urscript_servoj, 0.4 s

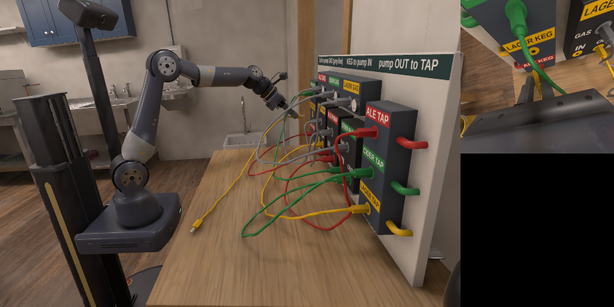R joints -32 34 64 -31 47 48, 647 268 177, 71 -1 -71, -2 -100 -1, 17. Torso joints 352. Base. Camera 488 -757 404, -10 94 -34, 99 7 -10
servoj([-0.5613, 0.5857, 1.1103, -0.5493, 0.8256, 0.8351])
rq_move(216)
set_torso([0.352])
set_base([0.000, 0.000, 0.0000])

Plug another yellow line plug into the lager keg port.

servoj([-0.5505, 0.5945, 1.0855, -0.5340, 0.8340, 0.8114])
rq_move(255)
